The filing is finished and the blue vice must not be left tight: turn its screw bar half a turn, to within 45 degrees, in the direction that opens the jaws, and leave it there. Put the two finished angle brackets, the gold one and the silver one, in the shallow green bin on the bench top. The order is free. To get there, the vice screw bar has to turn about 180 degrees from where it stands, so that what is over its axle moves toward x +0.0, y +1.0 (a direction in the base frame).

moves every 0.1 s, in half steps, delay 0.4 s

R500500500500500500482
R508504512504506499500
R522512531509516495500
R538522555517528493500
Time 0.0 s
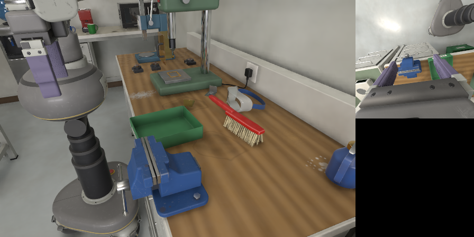C531 R435538346500600500469500595094e404438412

R553532576522538491500
R565540595529546491500
R576544608534554489500
R582548617537558493500
R586550622540560494500
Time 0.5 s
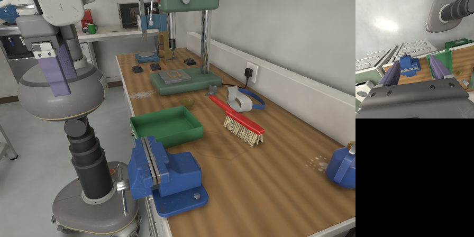C531 R438540349502600504475497597076e404438412

R586550622541560498500
R587550624542558500500
R584550622541558504500
R586548622542556506500
R586548622541556510500
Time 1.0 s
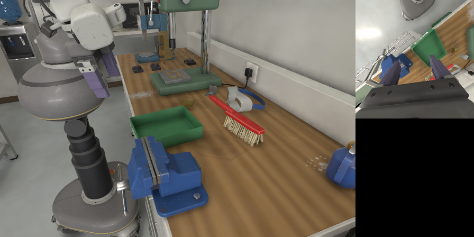C531 R454550372513596525513473595076e409440413

R586548622542554512500
R586550622540554515500
R586550620541552517500
R584550621539552519500
R584550621540550521500
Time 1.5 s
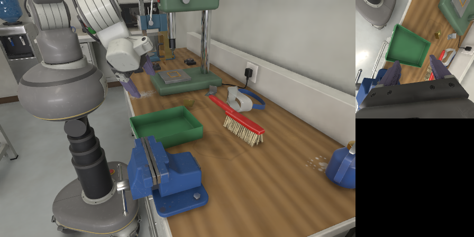C531 R471560396523587544549451572076e417445411

R584550621539548524500
R586550620537548526500
R585550618537546526500
R585550618536546529500
R584550616536544529500
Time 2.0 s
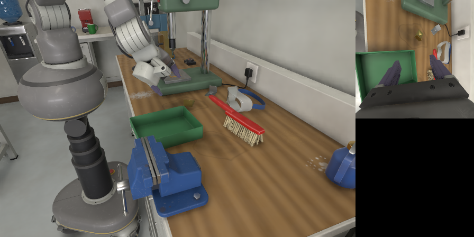C531 R488570420531577556575444535076e429453410

R584548616535544531500
R582550617533542532500
R581548613532540534500
R575546606529538533500
R571542599528534531500
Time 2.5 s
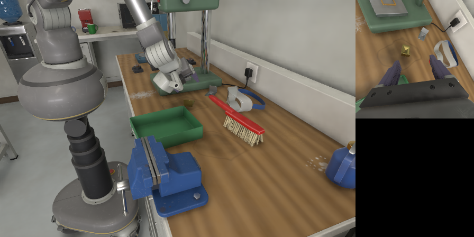C531 R504580443535568565590457496076e442464412

R563538589525532526500
R556536579520528525500
R548530567517524522500
R541524558514520519500
R531518540510514513500
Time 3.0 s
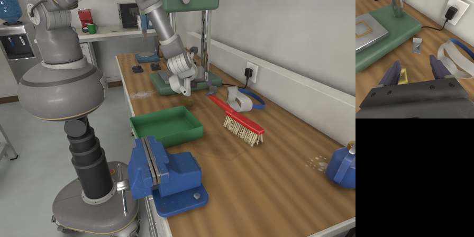C531 R519589465537562569592482466076e455477419

R518510524506508506500
hold
hold
hold
R504502507500500500476
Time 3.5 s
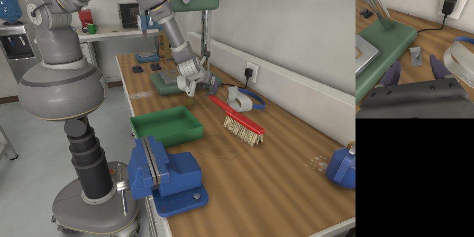C531 R527594476539560570588499452076e462486426

R508504512
R512508519
R514510525
R518514530500502500500
R519516534
R519520534
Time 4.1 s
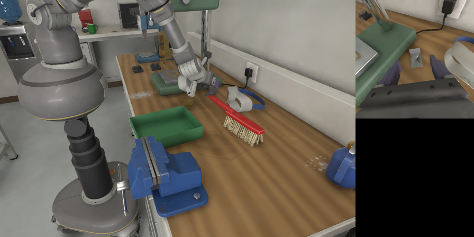C531 R529595478539560570587500451076e462488427

R519522534
R518522530
R517522528
R514520525
R513520521
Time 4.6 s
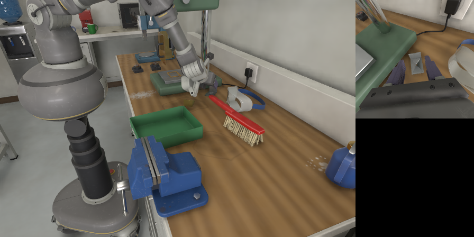C531 R532598483540560570587500450052e465492431

R510516518
R509514516
R506510513
R505508509500500500477
hold
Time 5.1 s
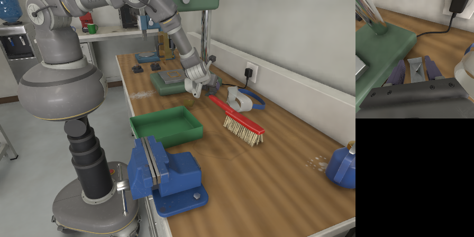C531 R535603489540560570587500450052e467497434

R503500501
hold
R500498500
hold
hold
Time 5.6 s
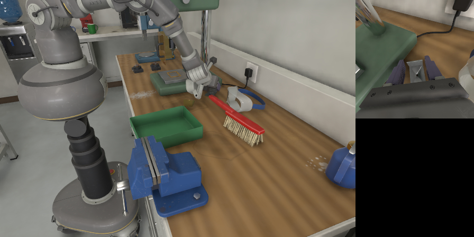C531 R537605492540560570587500450052e468500436

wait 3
R497466499500502500500
R496434493500504500500
R485410473500514500500
R469410449498524501500
R455432424498536501500
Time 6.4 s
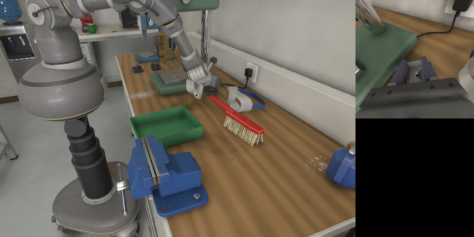C531 R537605492540560570587500450039e468500436

R444456407498542501500
R437476400499546503500e455434457
R436484396497548503500
R436488394497550503500
R437488392497552503500
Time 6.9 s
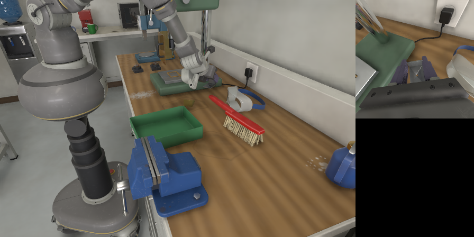C531 R534591486548560564580500440039e462485429

R436488390499552503500
R436490388499552503500
R436494388499552503500
R434498389497552503500
R434500391499552503500e479482488
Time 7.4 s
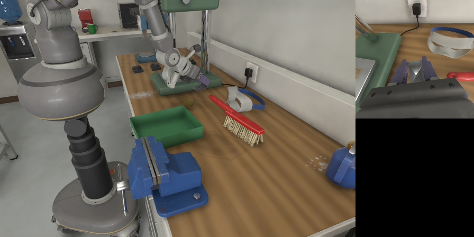C531 R521587465565562545557500418039e455472424

R433504391499552503500e482488483
R433504391499552503500e483494478
R433506391499550503500
R433508391499550503500e502496508
R430510390501552504500e537502572
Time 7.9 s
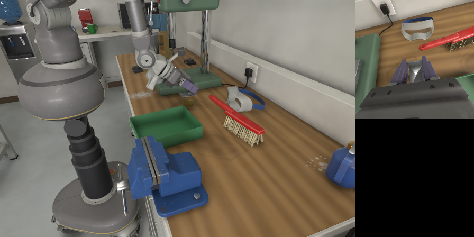C531 R509585444575564519525500403039e450465424

R429510392501552504500e571516641
R432506396499552503500e593546697
R440502401498548501500e596578719
R449496409496544499500e583610719
R459492423496538499500e563626694
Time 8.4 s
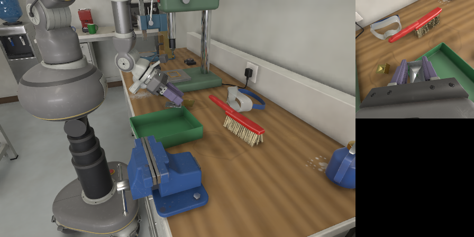C531 R495587422575565493491501400039e449464423

R468492439497530499500e544626660
R481492460497520499500e524594610
R492496480
hold
hold
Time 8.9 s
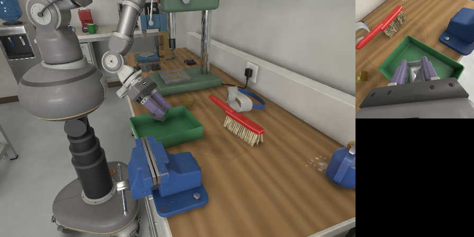C531 R482589403568568471460501408039e465478459

hold
hold
R501518504500490500500
R502538506501480502500
R503556510501470502500
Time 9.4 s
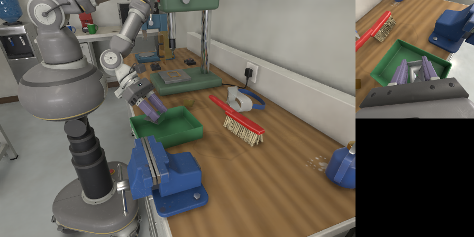C531 R480588398565567465453500412039e468490473

R504562511503468503500
R504558511503468503500
R503550510503472503500
R502538506501478502500e507550481
R502528506501484502500
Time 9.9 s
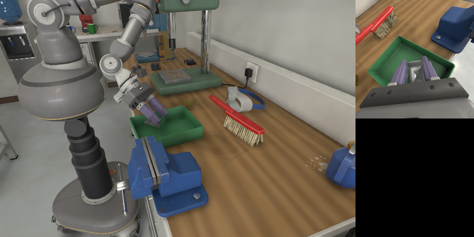C531 R480593398568567470460499408039e470495471

R499520504501490502500
R501512502500494500519
R498506501500496500500
hold
hold
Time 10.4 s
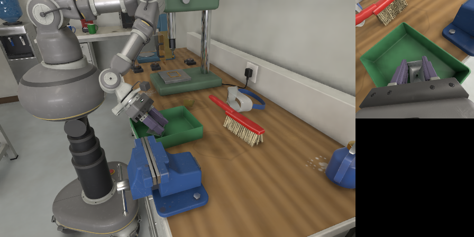C531 R481602400571569483477500403039e472506465

R500498500
hold
hold
hold
hold
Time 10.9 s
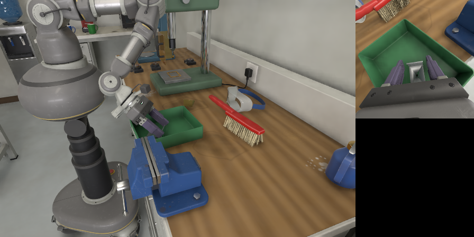C531 R481604400571569486480500402058e472508464

R496472501
R494442502500500500518
R492408507500496500500e491424518
R493394513501490502500e486414523
R506408532501472502500e486432523
R520436552501452504500e490460522
R532472570499434504500e497494516
R538498576500426506500e502516512
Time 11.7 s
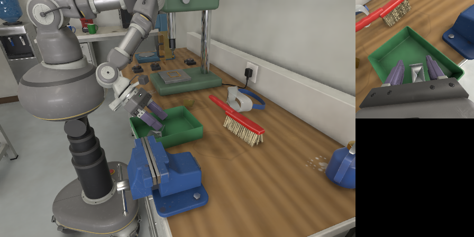C531 R480595401571569486481500402058e471502465

R540514580500422506500e505530515
R537520579500422506500e505536517
R537520579499422504500e504538520
R535520579497422505500e502536520
R534520575497424505500e501536525
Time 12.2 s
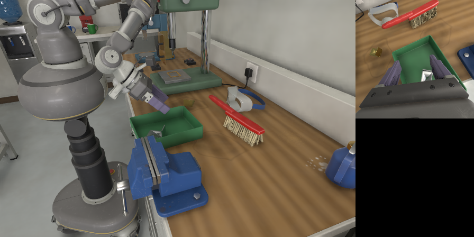C531 R484585410570571507511499401076e469494470

R531520572497426503500e501534523
R529520566497432503500e500530519
R525518559497438503500e499514511
R522514552497444503500e499500504
R521512546498452501500e499498504
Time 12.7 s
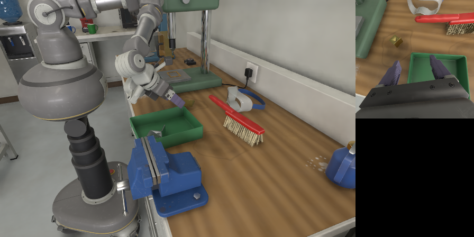C531 R492589427551574543564500423076e470502474

R516510539498458501500
R514510531498466501500
R508506520498476501500
hold
hold
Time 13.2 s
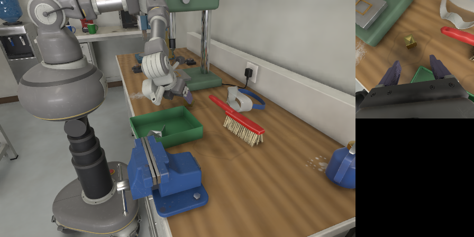C531 R497593439529576558589500455076e470504476

hold
hold
Re500486494
Re500458473
Re498430448
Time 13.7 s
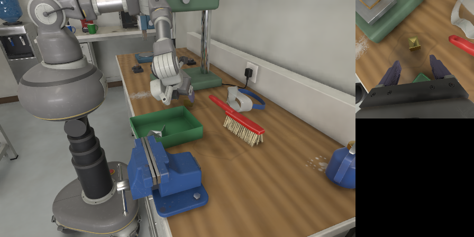C531 R498594442521577561594500467076e470506477

Re495416437
Re491414430
Re489428437
hold
hold
R500498500
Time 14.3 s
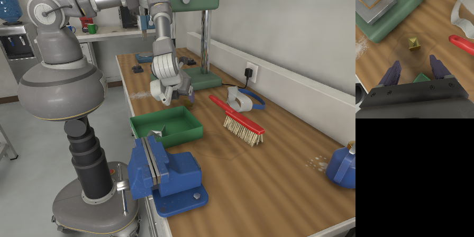C531 R498594442521576561594500467076e470498471

hold
hold
R509508516500496500488
R517518534500490500500
R525530553500486500500
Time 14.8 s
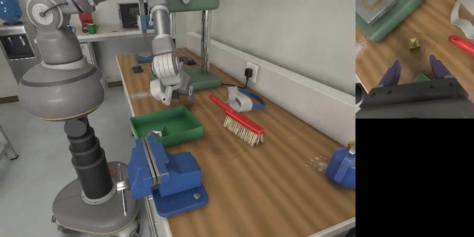C531 R498594442521577561594500467076e469489463

R527536559500486500500
R524538557500490500500
R520536552
R516532545
R510530539
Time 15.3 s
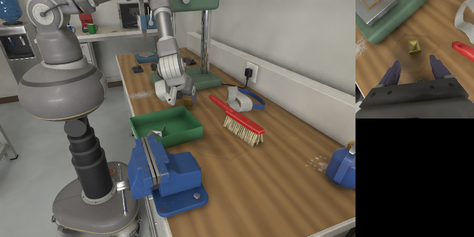C531 R501597447518577562596500472072e469490465

R507524529
R505516522500500500465
R504508513
R502502508
hold
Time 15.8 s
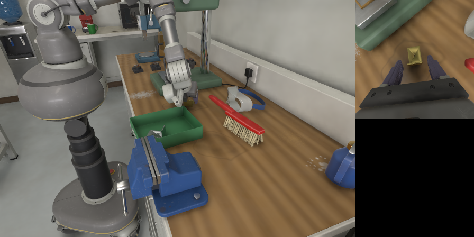C531 R504604457516577562597500475064e470495469

hold
hold
hold
hold
hold
